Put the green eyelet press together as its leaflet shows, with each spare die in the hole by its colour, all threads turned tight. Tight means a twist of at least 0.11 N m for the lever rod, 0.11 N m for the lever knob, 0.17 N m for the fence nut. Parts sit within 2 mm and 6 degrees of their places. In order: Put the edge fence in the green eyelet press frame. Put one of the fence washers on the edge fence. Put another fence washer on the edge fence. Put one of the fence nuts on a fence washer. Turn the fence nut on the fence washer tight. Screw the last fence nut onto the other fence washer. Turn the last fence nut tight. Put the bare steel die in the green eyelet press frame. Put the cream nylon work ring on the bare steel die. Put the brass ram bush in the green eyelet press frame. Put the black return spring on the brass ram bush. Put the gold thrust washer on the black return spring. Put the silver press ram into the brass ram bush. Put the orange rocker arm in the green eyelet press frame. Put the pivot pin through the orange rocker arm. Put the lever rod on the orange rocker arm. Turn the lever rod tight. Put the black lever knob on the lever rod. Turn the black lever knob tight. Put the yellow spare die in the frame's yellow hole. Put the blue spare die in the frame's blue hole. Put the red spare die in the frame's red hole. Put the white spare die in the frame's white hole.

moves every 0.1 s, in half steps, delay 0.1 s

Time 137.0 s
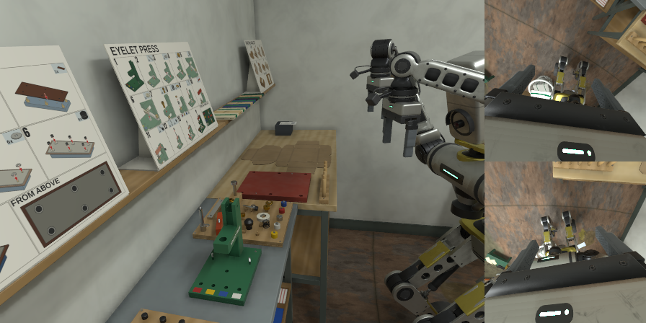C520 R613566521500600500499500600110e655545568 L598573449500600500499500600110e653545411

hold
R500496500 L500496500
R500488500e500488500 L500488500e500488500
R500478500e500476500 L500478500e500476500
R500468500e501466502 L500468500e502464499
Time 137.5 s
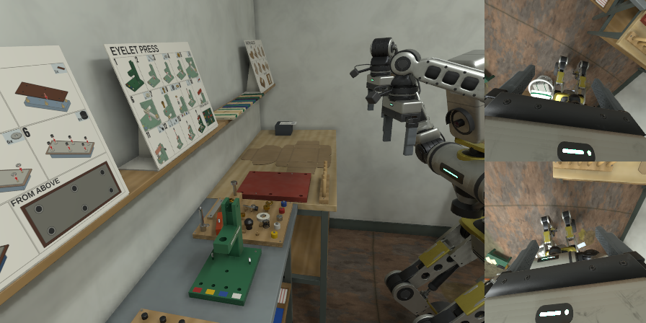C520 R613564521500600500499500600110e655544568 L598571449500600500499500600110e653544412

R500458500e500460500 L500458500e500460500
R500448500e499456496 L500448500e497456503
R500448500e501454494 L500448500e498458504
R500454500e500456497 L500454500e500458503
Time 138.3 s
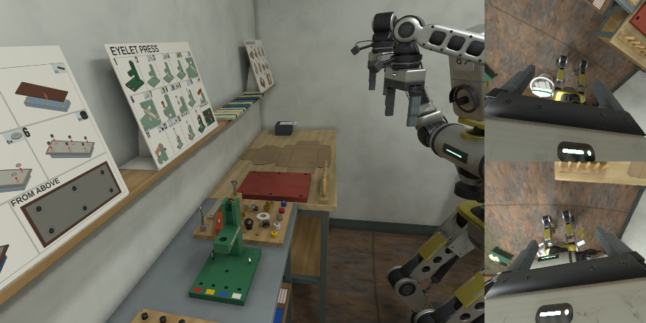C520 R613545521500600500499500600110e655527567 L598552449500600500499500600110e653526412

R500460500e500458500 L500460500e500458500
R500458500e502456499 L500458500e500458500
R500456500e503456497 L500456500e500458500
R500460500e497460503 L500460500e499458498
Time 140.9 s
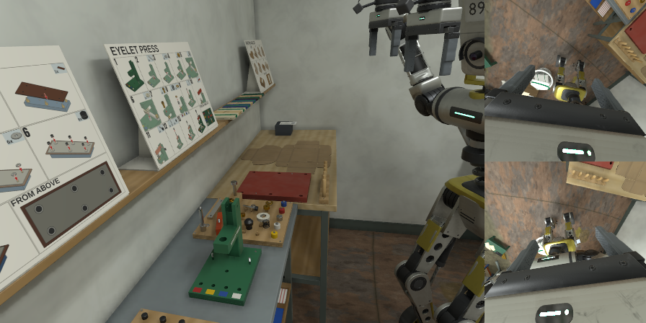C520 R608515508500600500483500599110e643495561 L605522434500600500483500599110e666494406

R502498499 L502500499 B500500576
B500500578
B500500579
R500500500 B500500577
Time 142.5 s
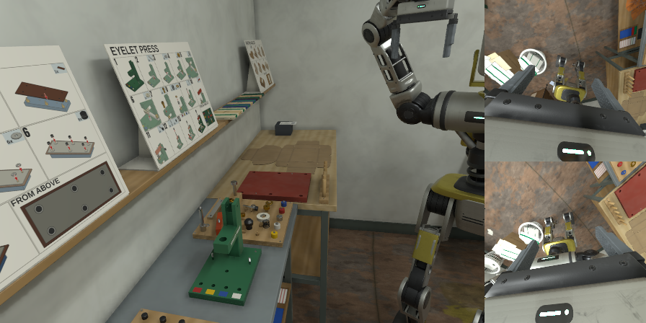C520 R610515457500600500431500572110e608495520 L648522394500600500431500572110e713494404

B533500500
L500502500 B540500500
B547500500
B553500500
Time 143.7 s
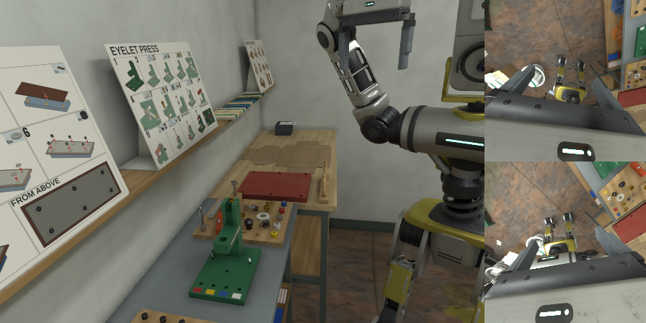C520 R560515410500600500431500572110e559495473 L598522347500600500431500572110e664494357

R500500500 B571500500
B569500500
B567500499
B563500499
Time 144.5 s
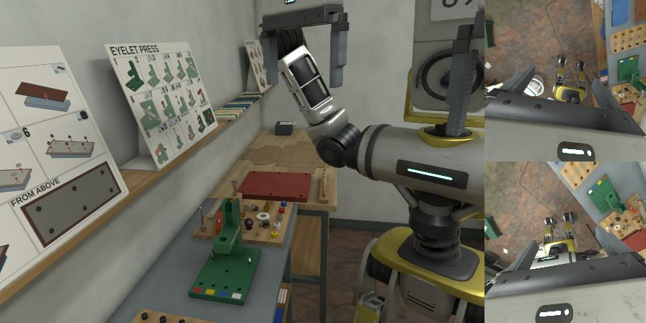C520 R519515372500600500431500573110e518495435 L557522308500600500431500573110e623494319

B535500500
B527500500
B520500500
B513500500
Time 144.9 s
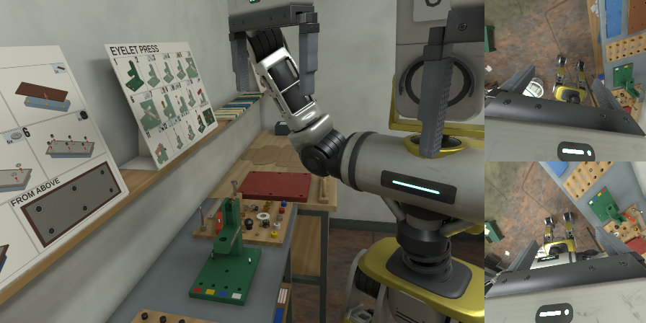C520 R508515361500600500431500573110e507495424 L545522298500600500431500573110e612494308

B505500499
B501500493
B499500483
B500500471
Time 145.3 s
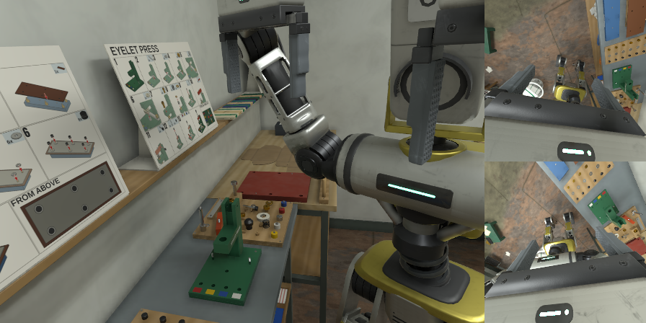C520 R505515359500600500432500573110e505495423 L543522296500600500432500573110e609494306

L497500500 B500500459
R498500501 B501500448
R500500503 L498500501 B500500439
B500500432
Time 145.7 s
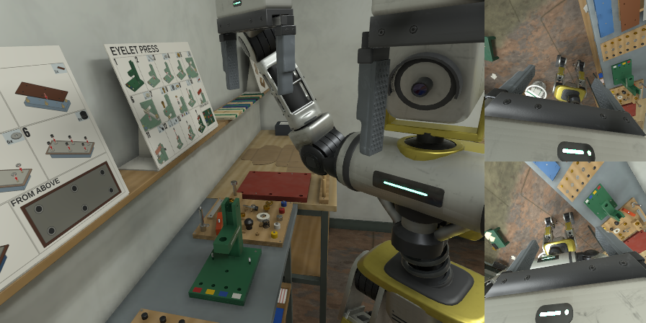C520 R503515369500600500441500580110e510495432 L533522301500600500440500580110e599494304

L498500501 B500500427
B501500423
B500500422
B500500423
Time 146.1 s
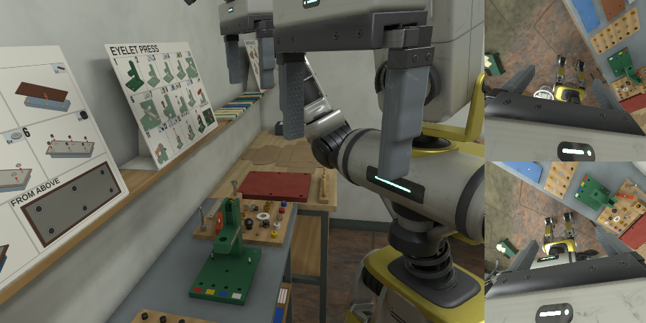C520 R501515387500600500459500591110e521495447 L515522315500600500459500591110e581494303

B500500426
B500500430
B500500437
B500500446
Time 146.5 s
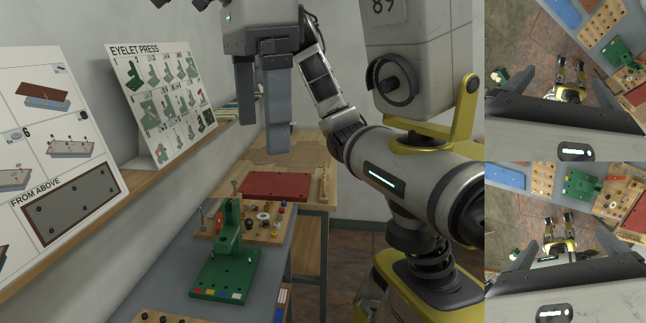C520 R503515406500600500480500598110e536495460 L501522333500600500480500598110e563494306

B500500456
B500500467
B500500480
R499500498 L500500497 B500500492
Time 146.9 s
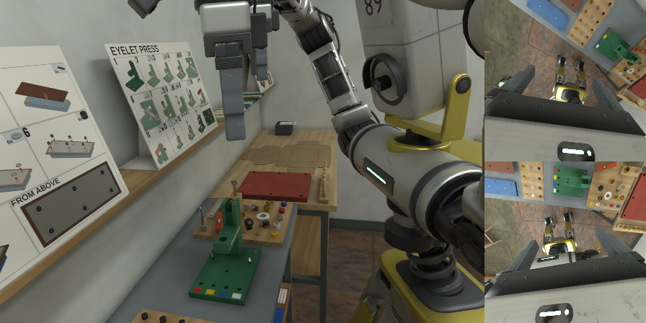C520 R506515417500600500494500600110e546495466 L494522345500600500494500600110e552494310

hold
R500500497
hold
R500500500
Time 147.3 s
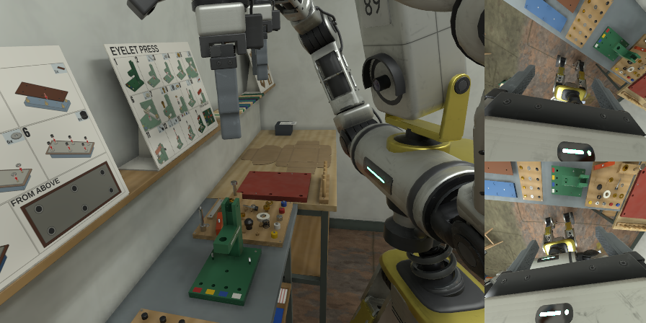C520 R507515418500600500495500600110e547495467 L494522346500600500495500600110e551494310

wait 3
R500502497497502500500
R501506489495502497500
R500510482491504495500
R501514473488508495500
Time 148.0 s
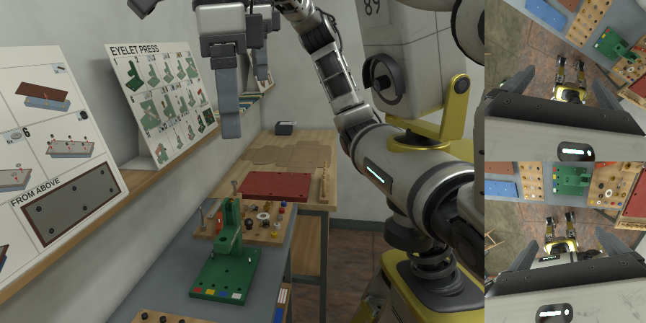C520 R507516417501600498496502600110e547495467 L494522346500600500495500600110e551494310

R502516465484510493500
R504518458478512489500
R507518452474516485500
R511516444471520480500
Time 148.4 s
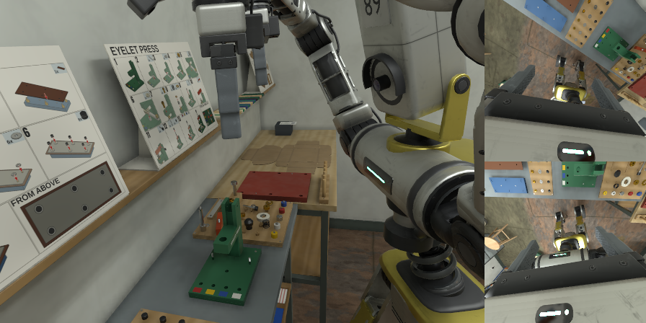C520 R507519410506599486504514599110e545496468 L494522346500600500495500600110e551494310

R516514438470524476500e477518516
R520510434467528470500e474520519
R524504431465532461500e474522519
R525496430465536454500e476522518
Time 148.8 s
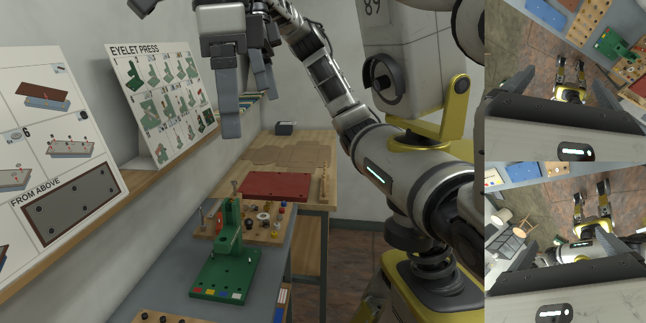C520 R511522397518591463525532591110e540500471 L494522346500600500495500600110e551494310

R527488429465538446500e474526519
R528476430468540436500e473528520
R525466436470544426500e474530522
R517458442472546416500e474532525
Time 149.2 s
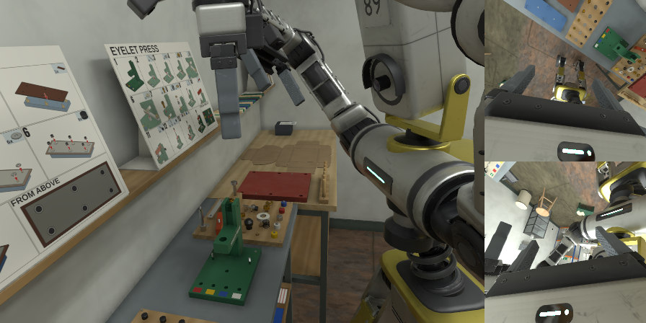C520 R516520382535567435562535570110e535505475 L494522346500600500495500600110e551494310

R508452450476546405500e474536525
R496448457480544397500e475538523
R481448464485542388500e476540525
R466454474489538380500e476542525
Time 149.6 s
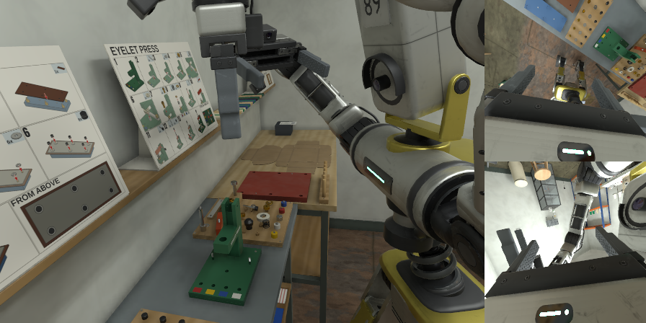C520 R518510371542527413591490541110e530512480 L494522346500600500495500600110e551494310

R452466483491536373500e480544527
R438482491494534367500e483546527
R429502499497530362500e485546526
R420524504499528361500e486544524
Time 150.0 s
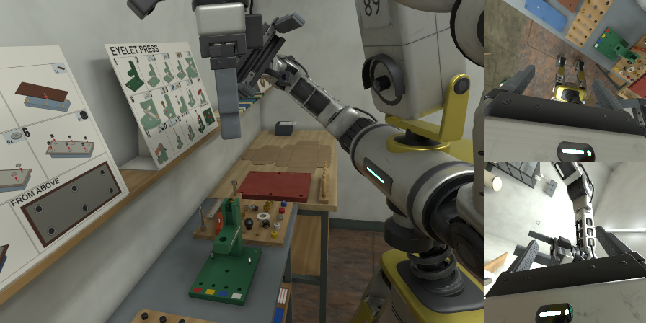C520 R509503366522489403554419521110e526521485 L494522346500600500495500600110e551494310

R417544506499528364500e488540520
R416560512500530368500e491536518
R417574516500532375500e492532515
R421582524500536381500
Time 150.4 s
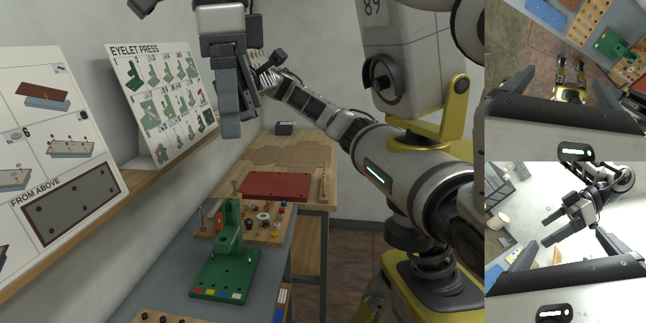C520 R491511368485484402463410520110e523529489 L494522346500600500495500600110e551494310

R427588532496540386500
R440596537495544390500e492524506
R450602544494546393500e495518504
R466604549494550399500e497518505
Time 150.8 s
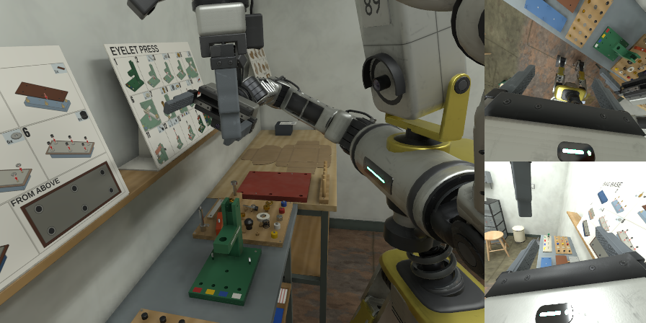C520 R476530374454510412415467541110e521535491 L494522346500600500495500600110e551494310

R482606557496554404500e497518505
R494606562497556412500e497518505
R505602566498558416500e497518505
R515596568500560422500e495518504
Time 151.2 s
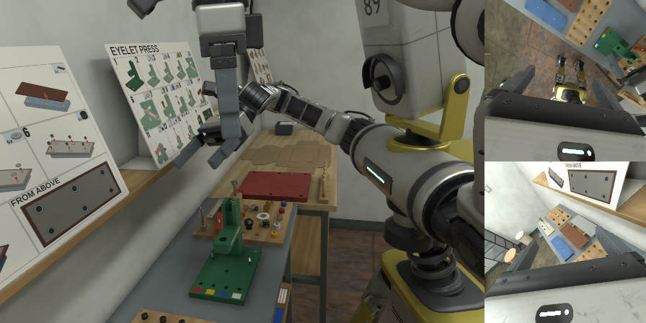C520 R471552386442545432436527572110e521539492 L494522346500600500495500600110e551494310

R526588569502560431500e497518503
R536580572506560438500e499516506
R542570572508560444500e498516504
R543562571510558450500e498512501
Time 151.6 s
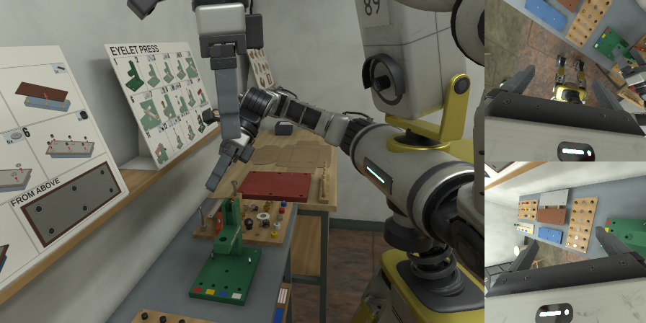C520 R477571401449575457493546588110e521543494 L494522346500600500495500600110e551494310

R543552568514554457500e498514504
R545542567515552462500e497514500
R544534562516548469500e498512501
R543526558517544473500e498510501
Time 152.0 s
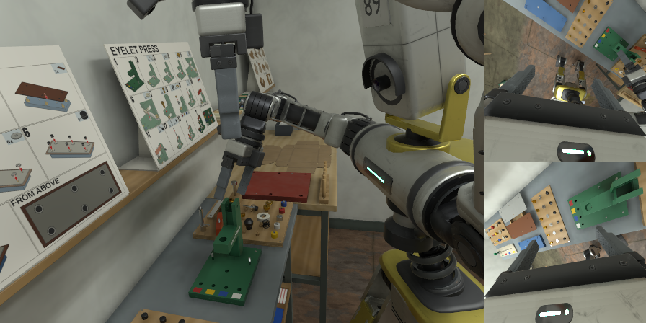C520 R486583416465592482543533584110e521547495 L494522346500600500495500600110e551494310

R539520553518540478500e498508501
R535514549516536482500e499508498
R532510541517530486500e498506501
R528506537514526489500e499506498
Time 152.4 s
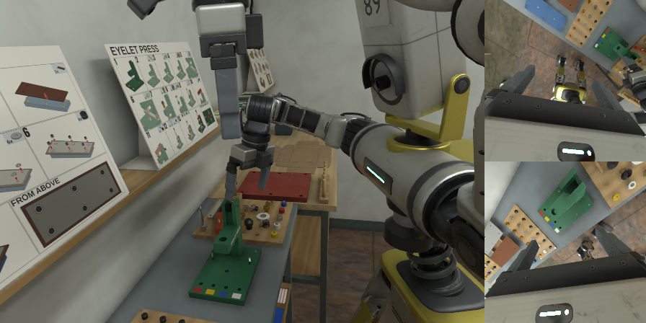C520 R495587427478598502571514569110e521549495 L494522346500600500495500600110e551494310

R523506531514520491500e498508501
R518504524511516494500e500506503
R512500518509512495500e498504501
R507500512505508496500
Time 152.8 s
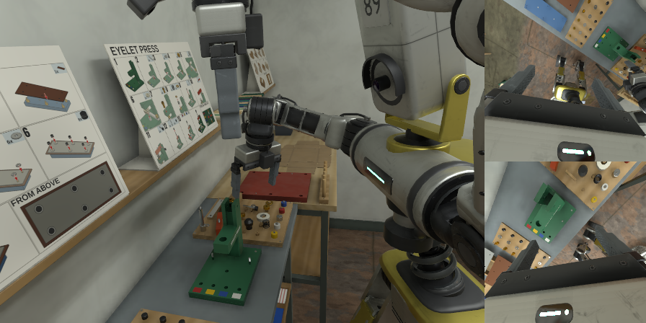C520 R500589434486598514581503558110e521550496 L494522346500600500495500600110e551494310

R505500506503504497500
hold
R500500500
hold
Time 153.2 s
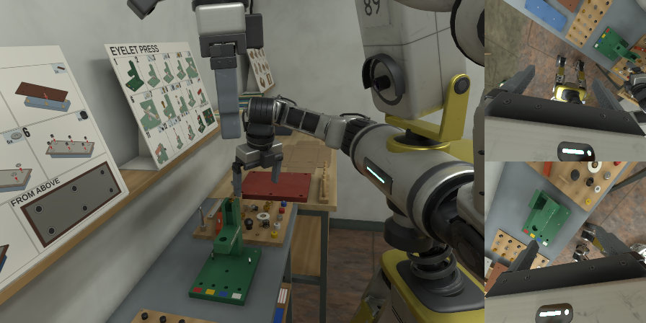C520 R501589436489598518584500555110e521550496 L494522346500600500495500600110e551494310

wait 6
R484506521484506493500e537502532
R466514544467512488484e571518561
R457526570462514495500e596532571
R458538584467512504479
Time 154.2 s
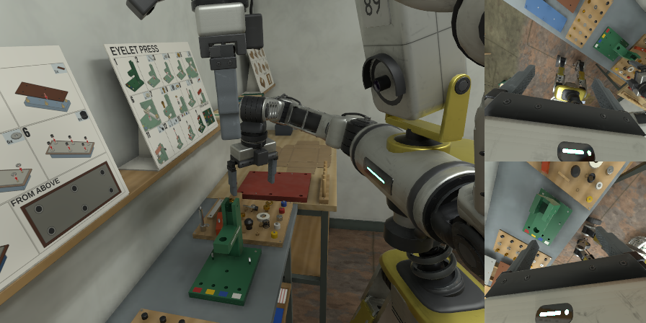C520 R498590440494600507586502551102e528552502 L494522346500600500495500600110e551494310

R463550590477512514500
R470558592491512523487
R474566591504512530500
R477570592515512534486
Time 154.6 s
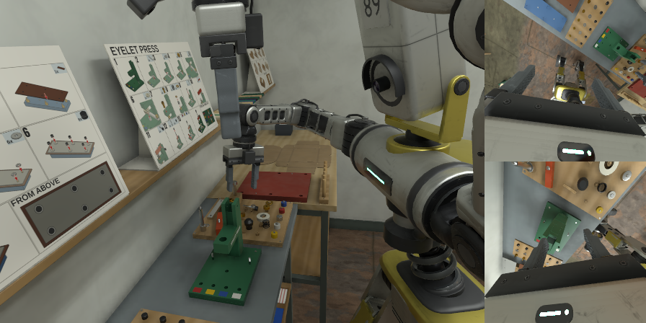C520 R490600459485598490589518542068e549559513 L494522346500600500495500600110e551495311

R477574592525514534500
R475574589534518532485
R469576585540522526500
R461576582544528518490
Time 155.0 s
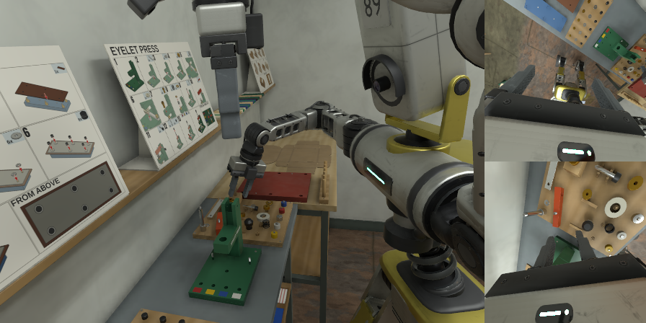C520 R485616479462592509587532537039e564562516 L494522346500600500495500600110e551495311

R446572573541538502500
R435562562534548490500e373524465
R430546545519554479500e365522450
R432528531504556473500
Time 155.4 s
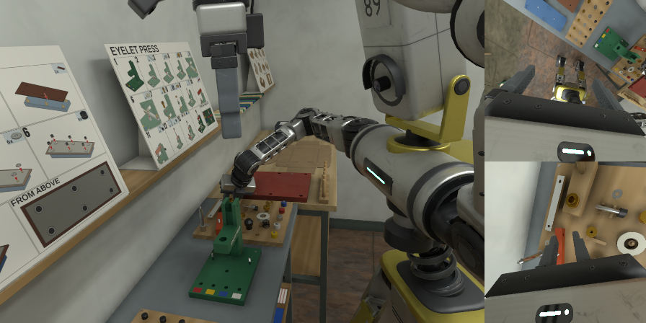C520 R474631495467584544594526521029e548566513 L494522346500600500495500600110e551494310

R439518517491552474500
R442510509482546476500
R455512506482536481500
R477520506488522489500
